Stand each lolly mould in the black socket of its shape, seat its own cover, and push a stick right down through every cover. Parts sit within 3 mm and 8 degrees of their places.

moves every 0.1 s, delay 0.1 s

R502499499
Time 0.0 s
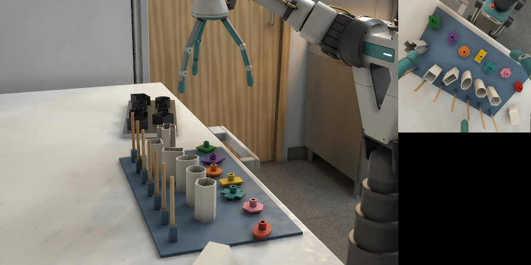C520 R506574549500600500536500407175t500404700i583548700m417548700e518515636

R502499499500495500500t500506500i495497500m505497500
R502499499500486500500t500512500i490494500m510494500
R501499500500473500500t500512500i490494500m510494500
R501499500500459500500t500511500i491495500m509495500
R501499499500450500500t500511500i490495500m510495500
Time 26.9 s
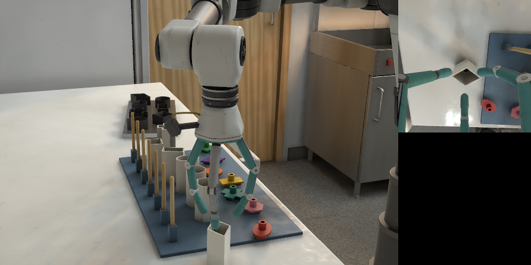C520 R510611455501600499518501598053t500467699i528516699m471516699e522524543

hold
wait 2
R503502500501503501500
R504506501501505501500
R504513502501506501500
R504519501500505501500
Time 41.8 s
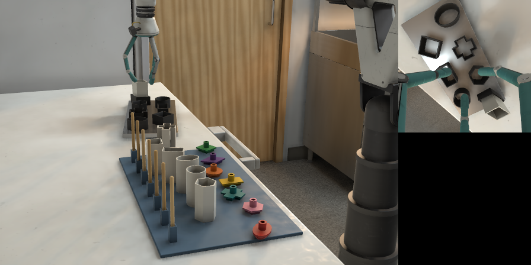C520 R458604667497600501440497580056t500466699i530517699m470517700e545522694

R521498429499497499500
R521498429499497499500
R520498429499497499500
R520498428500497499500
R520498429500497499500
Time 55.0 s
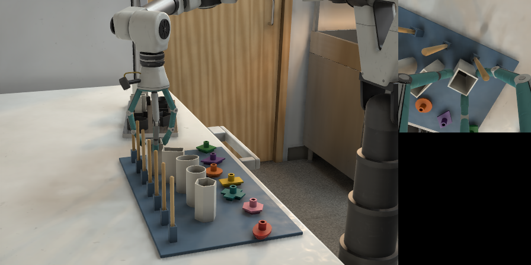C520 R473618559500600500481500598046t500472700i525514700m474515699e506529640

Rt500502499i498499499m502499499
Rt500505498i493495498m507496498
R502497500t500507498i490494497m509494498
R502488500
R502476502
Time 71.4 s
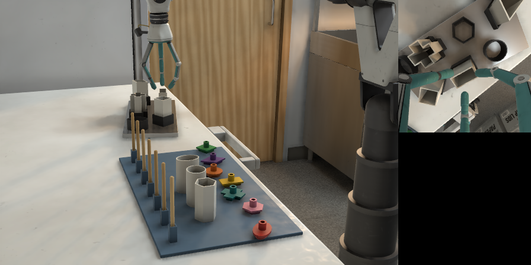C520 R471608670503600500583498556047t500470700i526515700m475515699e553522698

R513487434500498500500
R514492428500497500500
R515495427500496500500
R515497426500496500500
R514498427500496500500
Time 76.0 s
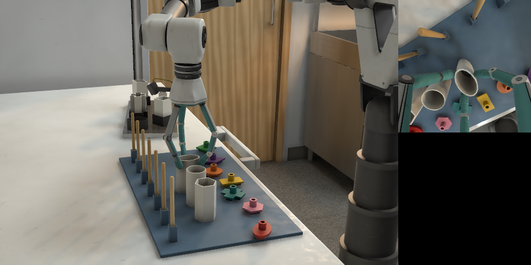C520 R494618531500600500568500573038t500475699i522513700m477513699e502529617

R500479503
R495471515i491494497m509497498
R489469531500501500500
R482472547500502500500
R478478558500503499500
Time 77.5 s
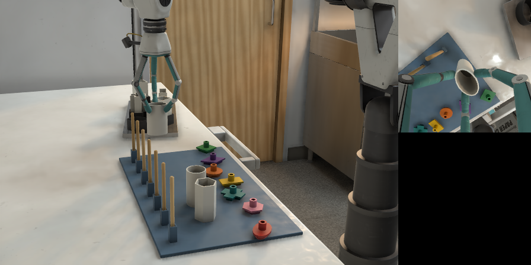C520 R471602591500600500577500564038t500476699i523512700m479514699e517521666

R474491567500505500500
R474492568500505501500t500505499i489495497m507496498
R474493568501505501500e521498526
R475495567501504501500e518498521
R476500564501504500500e515499517
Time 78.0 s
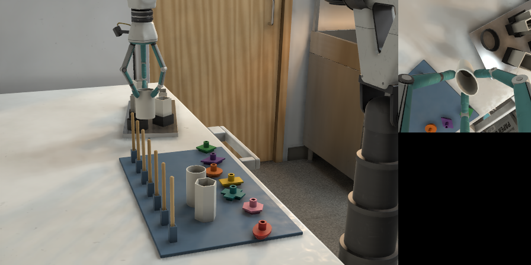C520 R460599618500600500581500558038t500476699i522513700m478513699e526521677

R478507558
R484513544
R490516528
R496512514i490494497m508498498
R499507506
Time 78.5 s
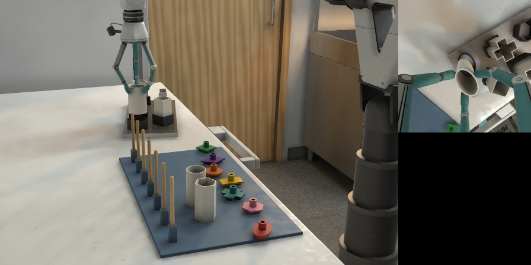C520 R453604635501600500583499556038t500476699i522513700m478513699e529522680

hold
R502500500500501501500
hold
hold
hold
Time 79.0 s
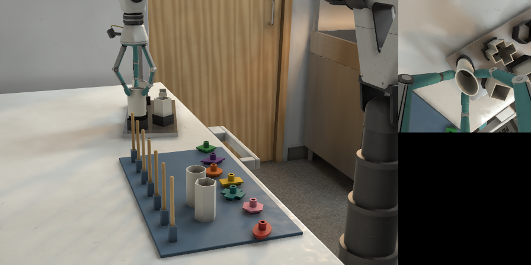C520 R453605635500600500583500556038t500476699i523513700m478514699e530522681

R501502498501500500500
R501507498501500499500
R501511498
R501513498
R501517499
R502522499
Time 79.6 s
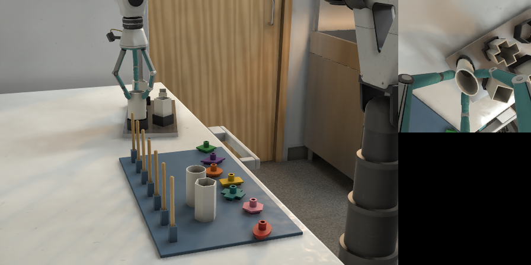C520 R453609635501600501583499556038t500476699i523513700m478514699e528523680

R502522499
R501518499
R501511499
hold
hold
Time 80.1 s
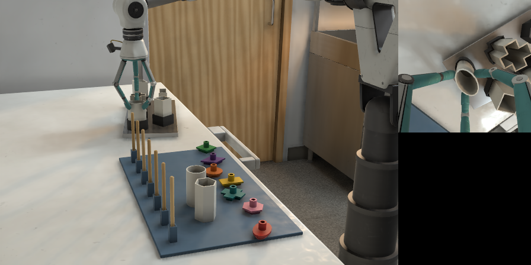C520 R453616635501600501583498556038t500476699i523513700m478514699e528526679

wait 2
Rt500504499i492496498m506498499
R502498500t500501500i497499500m502499500
Rt500499500i501500500m499500500
Rt500499500i501500500m499501500
R501499499t500498500i502501500m499501500
Rt500498500i502501500m498501500
Rt500494500i504503500m495503500
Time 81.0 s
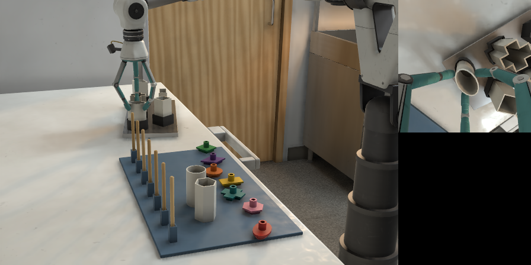C520 R453616635501600501583499556043t500473699i525514700m476515699e528526679

Rm496502500
Rm497501500
Rt500499500
R502496499
R502487499
R502477498
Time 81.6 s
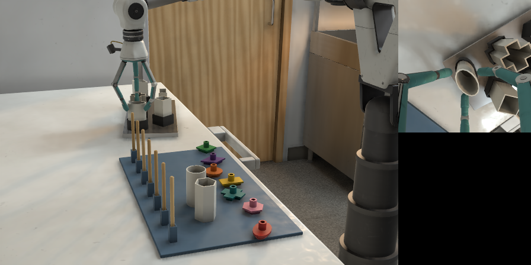C520 R453616635501600501583499556052t500468699i528516700m472517699e528526679

R505469489
R511467477t500499500i501501499m499500500
R517473459
R523479444t500499500e489492488
R527488433
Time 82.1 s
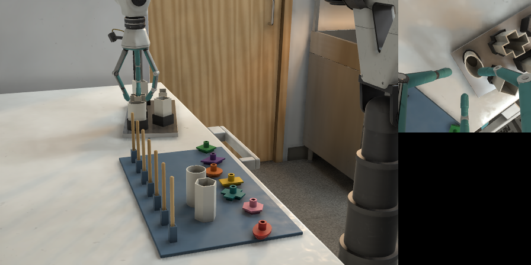C520 R456606627500600501583499556054t500467699i529517699m471517699e528523679

R529493429500499500500
R530496427
R530497428
R530498428
R530498428499499500500e477499465
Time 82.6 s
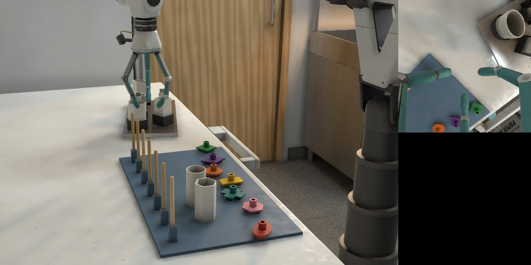C520 R466604600500600501583499556054t500467699i529517699m471517699e521522670

R531498427
R530497427
R530497428499499500500
R530498428
R530499428500498500500
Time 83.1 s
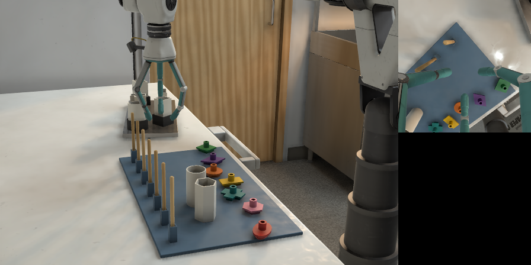C520 R477603571500600501582500557054t500467699i529517699m471517699e511521654

R530498427
R530498427e484500441
R531498427499499500500e487500440
R531499428e491500440
R530501428e493502439
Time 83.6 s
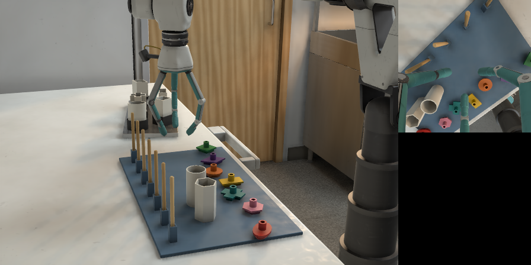C520 R488603543500600501581499559054t500467699i529517699m471517699e504521631

R529504431499499500500
R527509436
R521513451
R515515466
R508513482
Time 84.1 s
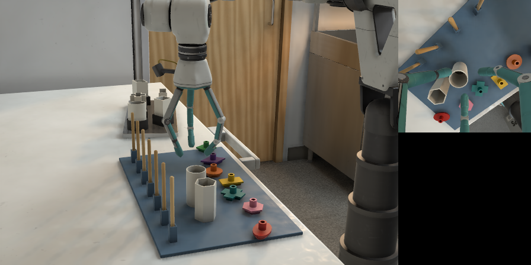C520 R498606518501600501580499560054t500467699i529517699m471517699e502523607

R504507492
hold
hold
hold
R502509500500501501500
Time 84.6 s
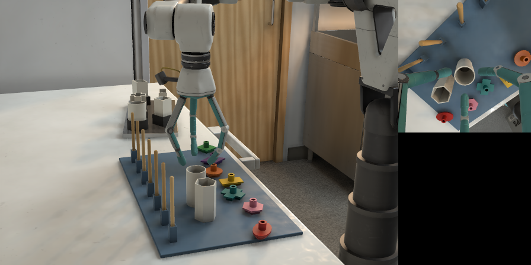C520 R499609515500600500580500560054t500467699i529517699m471517699e502525603

R502518500500502501500
R502525500
R502524499500502500500
R501517499
hold
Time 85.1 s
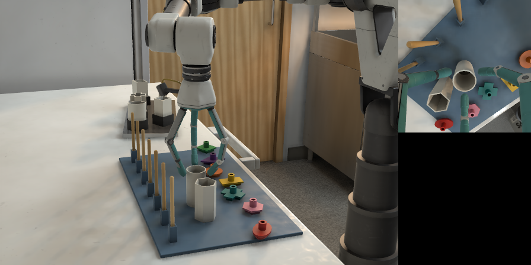C520 R499617515500600500582500558054t500467699i529517699m471517699e503529603

R501503500
Rt500502500i498499500m502499500
Rt500504500i496498500m504498500
Rt500504500m504498500
Rt500504500i497498500m504498500
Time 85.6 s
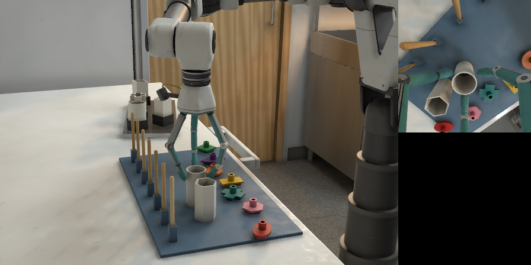C520 R499618515500600500582500558048t500470699i527516699m474515699e503529603

R502499499t500504500i497498500m504498500
Rt500504500i497498500m504498500
Rt500499500i497498500m499500500
Rt500501500i500500501m500499500
Rt500505499i496497499m506496498
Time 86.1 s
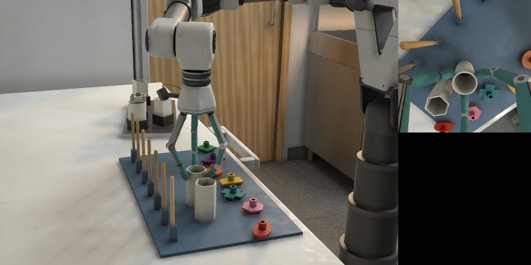C520 R499618515500600500582500558043t500472699i524514699m476514700e503529603

Rt500508498i492495497m510494497
R501497500i491495497
R501488500
R501477502
R499465512
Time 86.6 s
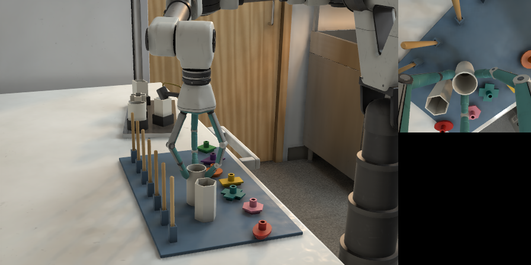C520 R499617515500600500582500558040t500474699i523513699m477513699e503529603

R497458524
R494461541
R492467554500499500500
R491477564
R490484569
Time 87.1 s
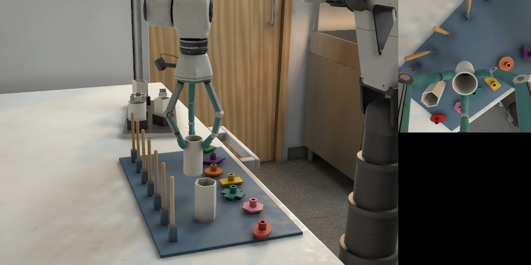C520 R497602531499600499581501558040t500474699i523513699m477513699e502521620

R489489571501499500500
R489491571e514494568
R489492571501499500500
R489493572
R490493572
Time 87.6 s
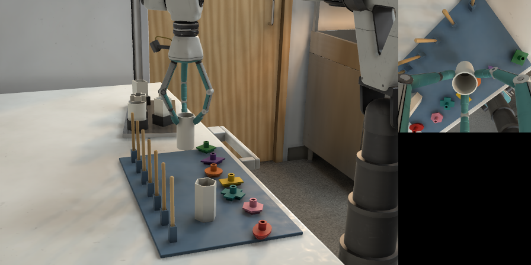C520 R492599559499600500581501559040t500474699i523513699m477513699e508519647

R489492572501499500500
R489492571501498500500
R489492571
R489493571e538501555
R489493572500499500500e540499551
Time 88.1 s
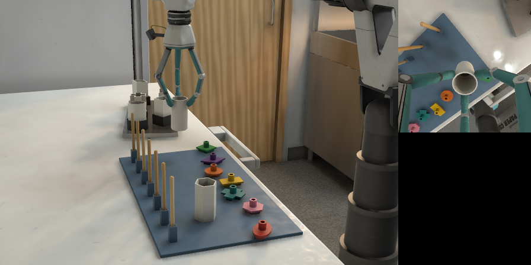C520 R487596588499600500580501560040t500474699i523513699m477513699e520520670

R490493572
R490493572
R490492572501499500500
R489492572
R489492571501499500500
